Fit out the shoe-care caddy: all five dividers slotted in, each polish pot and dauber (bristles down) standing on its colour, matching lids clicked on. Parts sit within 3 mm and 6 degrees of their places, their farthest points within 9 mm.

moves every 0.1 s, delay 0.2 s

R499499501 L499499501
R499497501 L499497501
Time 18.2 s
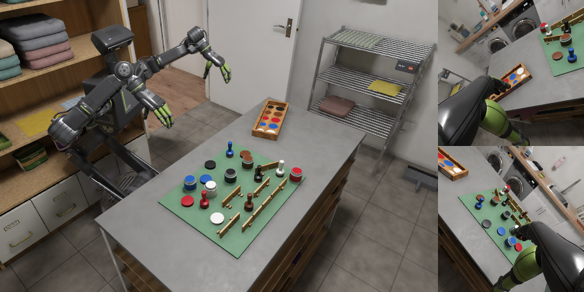C539 R441666497499600500594501466096t515488623i521606624m504606625r487607622l472604602e365654465 L497664587500600500406500534096t515512623i521394624m504394625r487393622l472396602e466649665

R499491501e500493500 L499492501e500493500
R499484501e500485500 L499484501e500485500
R500478501e500479500 L499477501e500479500
R500474501e502477501 L499474501e500477499
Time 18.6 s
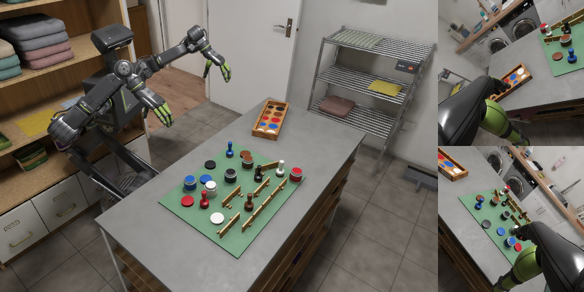C539 R441663497499600501594501466096t515488623i521606624m504606625r487607622l472604602e365653465 L497661587500600500406500534096t515512623i521394624m504394625r487393622l472396602e466648664

R499473501e502477501 L499474501e500477499
R499476502e501478500 L499476501e500478500
R499478502e500478500 L499478501e500479500
R499478501e500479500 L499478501e500479500
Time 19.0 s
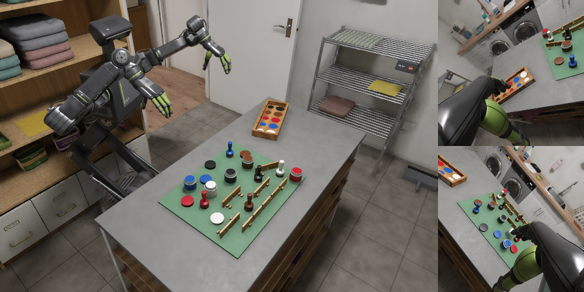C539 R441652497499600501594501466096t515488623i521606624m504606625r487607622l472604602e365643465 L497651587500600500406500534096t515512623i521394624m504394625r487393622l472396602e466638664

R499478501e500480500 L499479501e500480500
R499480501e500481500 L499480501e500481500
R499481501e500481500 L499481501e500482500
R499481501e500481500 L499481502e500482500
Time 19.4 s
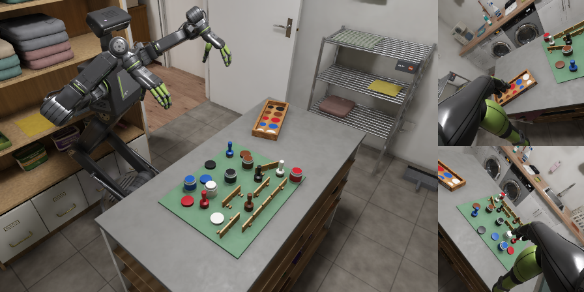C539 R441643497499600501594501466096t515488623i521606624m504606625r487607622l472604602e365634465 L497641587500600500406500534096t515512623i521394624m504394625r487393622l472396602e466628664

R499481501e500482500 L499481502e500482500
R499484501e499484499 L499485501e501484501
R499491501e499488499 L499491501e501489502
hold
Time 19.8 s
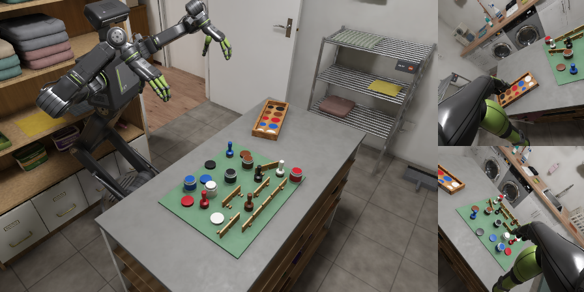C539 R441636497499600501594501466096t515488623i521606624m504606625r487607622l472604602e365626465 L497634587500600500406500534096t515512623i521394624m504394625r487393622l472396602e466620664

R499499501
hold
hold
hold
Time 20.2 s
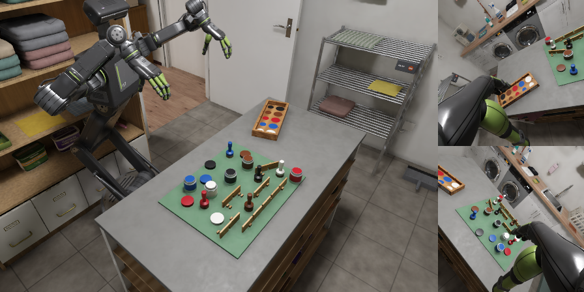C539 R441635497499600501594501466096t515488623i521606624m504606625r487607622l472604602e365623465 L497633587500600500406500534096t515512623i521394624m504394625r487393622l472396602e466618665

B501499497
B504498489
B508495479
B513493468
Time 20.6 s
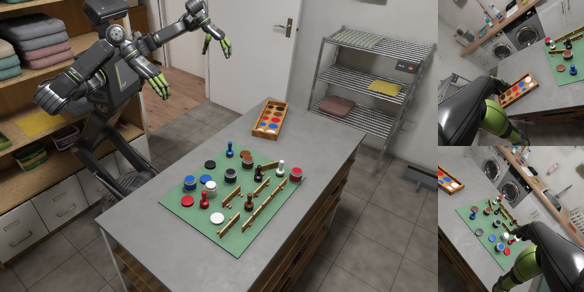C539 R440634497499600500594501466096t515488623i521606624m504606625r487607622l472604602e364623465 L497632586500600500406500535096t515512623i521394624m504394625r487393622l472396602e466617664

B516490458
B519488449
B522486442
B525485435
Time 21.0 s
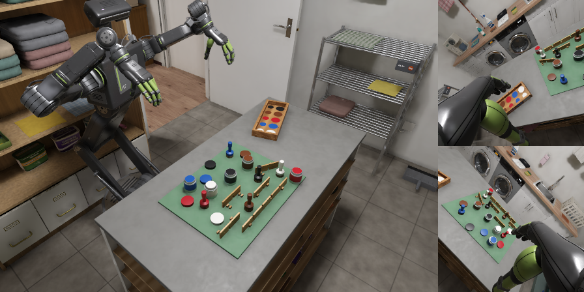C539 R434634484499600500590501456096t515488623i521606624m504606625r487607622l472604602e356623461 L500633567500600500411500545096t515512623i521394624m504394625r487393622l472396602e476618650

B527483429
B528482425
B529481422
B529481421
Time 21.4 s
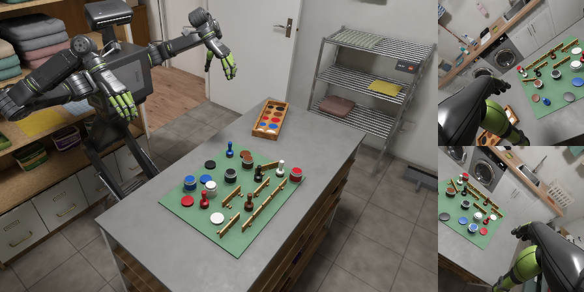C539 R418634462499600501579501439096t515488623i521606624m504606625r487607622l472604602e338623456 L499633530500600500422500562096t515512623i521394624m504394625r487393622l472396602e492617618

B529481422
B529481423
B528482426
B526483430
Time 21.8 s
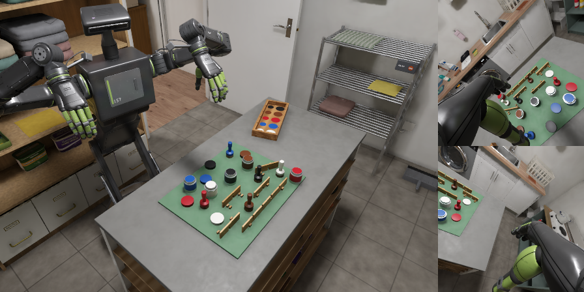C539 R393634441499600501562501422096t515488623i521606624m504606625r487607622l472604602e314623454 L488633487500600500439500579096t515512623i521394624m504394625r487393622l472396602e502617575

B524485437
B522487443
B518489451
B515491461
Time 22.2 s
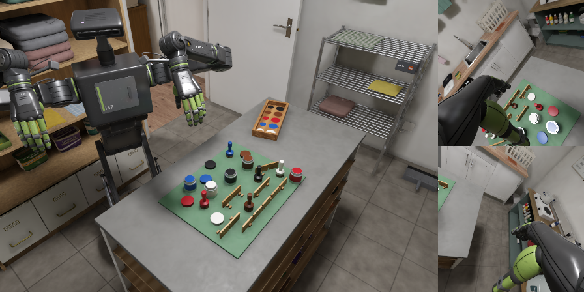C539 R368634428500600501545501410096t515488623i521606624m504606625r487607622l472604602e293623458 L471632454500600500456500590096t515512623i521394624m504394625r487393622l472396602e503617536

B511493471
B507496481
B503498491
hold
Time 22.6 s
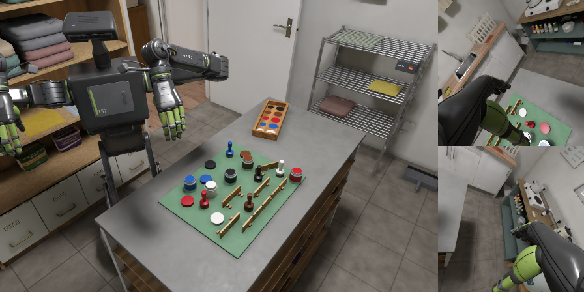C539 R354634423500600501534501406096t515488623i521606624m504606625r487607622l472604602e281623462 L459632438501600500466500594096t515512623i521394624m504394625r487393622l472396602e499617513

hold
hold
hold
hold
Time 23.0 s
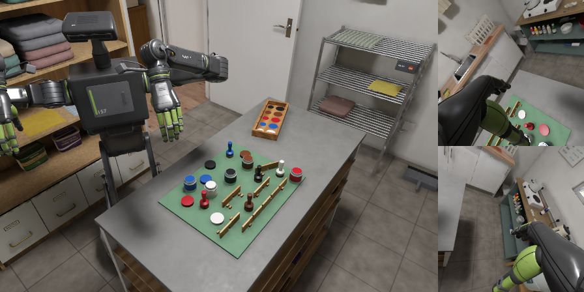C539 R353634424500600501534501406096t515488623i521606624m504606625r487607622l472604602e280623462 L458632437500600500467500594096t515512623i521394624m504394625r487393622l472396602e498617510

hold
hold
hold
hold
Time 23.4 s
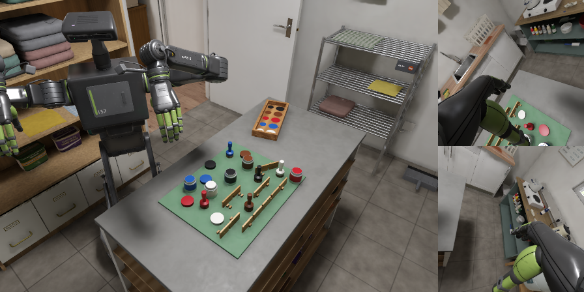C539 R353634423500600501534501406096t515488623i521606624m504606625r487607622l472604602e280623462 L458633437500600500467500594096t515512623i521394624m504394625r487393622l472396602e498617510

Li501500500r500505501
Lm501500500r500528499l501515506
Li502500500m502500500r501560478l505546502
Lr502560452l507564478
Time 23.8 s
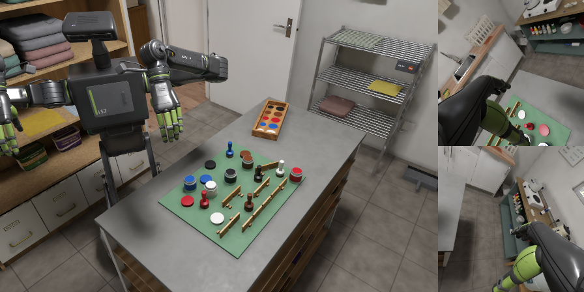C539 R353634424500600501534501406096t515488623i521606624m504606625r487607622l472604602e280623462 L458632437500600500467500594096t515512623i522394624m504394625r488396622l472396602e498617510

Lr503536447l506548454
Lr502509465l503521458
Ll500500478
Ll501500495
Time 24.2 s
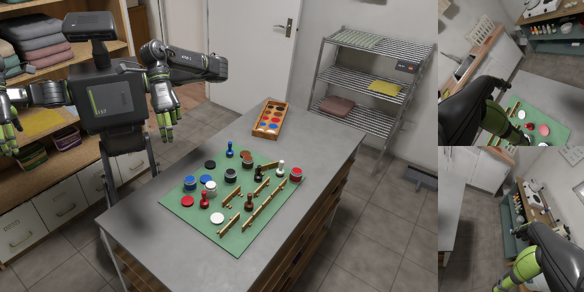C539 R353634423500600501534501406096t515488623i521606624m504606625r487607622l472604602e280623462 L458632437500600500467500594096t515512623i523394624m506394625r490461573l478463574e498617510

L506499501500499500500t500491501i501513501m500509500r500500499l501499496
L519499502499497500500t500488501i501515501m500512500l501500497
L533500503499494500500t500487501i500513500m500512500
L545500504499492500500t500488500i500511500m500512500
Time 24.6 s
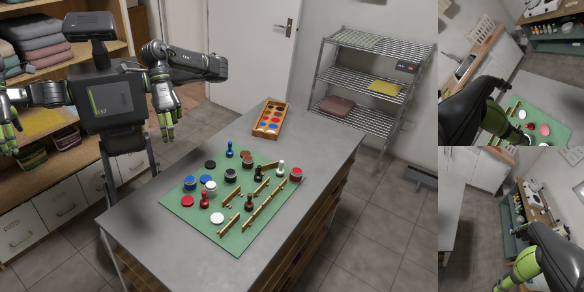C539 R353634423500600501534501406096t515488623i521606624m504606625r487607622l472604602e280623462 L460632437500600500466500594093t515508624i524402626m506398625r490460566l479461561e499618510

L551500504499491499500t500487500i500512500m500512500
L553499503499491499500t500487500i500513500m500512500
R500499501 L552499503499491499500t500488500i500512500m500512500e510504518
L551499503498491499500t500489500i500512500m500512500
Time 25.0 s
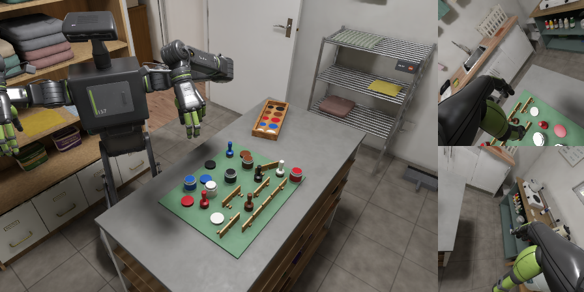C539 R353634424500600501534501406096t515488623i521606624m504606625r487607622l472604602e280623462 L479633437501600499455502589061t515492624i524418625m506414625r490460566l479461560e504621517

L551499504498491499500t500490500i500505500m500512500
L551500504499490499500t500492500i500505500m500505500
L551502503499490499500t500497500i500502500m500505500
L550508502498491499500t500501500i500501500m500501500
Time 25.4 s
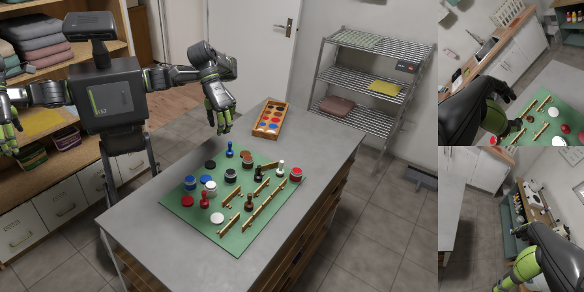C539 R353634423500600501534501406096t515488623i521606624m504606625r487607622l472604602e280623462 L502633438502600497443504582035t515479624i524430625m506429625r490460566l479461560e508623523

L548515503498492498500t500496499i500503499m500504499r500500499l500500499
L544523503499492498500t500498500i500501500m500501500r500499500l500499500e506511509
L539530503499493499500t500495499i500502499m500502499l500500499e506512509
L533536502499494499500t500500501i500499500m500499500r500500501l500500501e506516509
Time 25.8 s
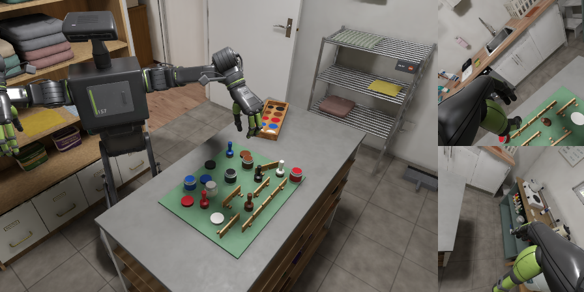C539 R353634423500600501534501406096t515488623i521606624m504606625r487607622l472604602e280623462 L524638438504600495433506574029t515476624i524432625m506432625r490460566l479461559e510627526

L528541502499495499500t500501500e506519508
L522544502499496499500e505518509
L518547502499496499500
L514547502500497499500
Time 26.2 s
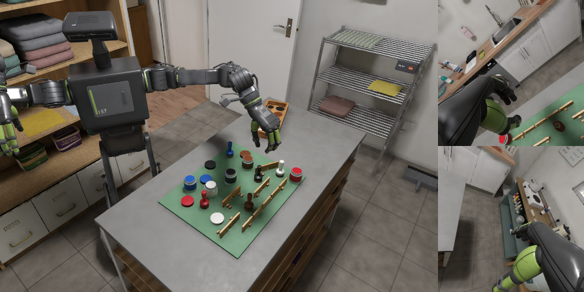C539 R353634423500600501534501406096t515488623i521606624m504606625r487607622l472604602e280623462 L538655439505600495427507568028t515475624i524432625m506431625r490460567l478461560e513633530

L511548501500498500500
L508549501499498500500
L507550501
L505550501500499499500e501513502
